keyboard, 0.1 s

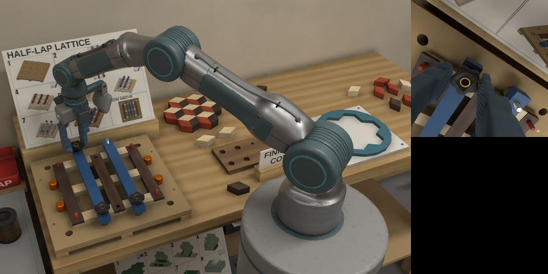R -354 981 1251, 1 100 0, 76 0 65, 39. Base. Camera 1077, 1 60 80, 100 -2 0

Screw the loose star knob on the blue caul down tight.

> d2 s4 e12 x8
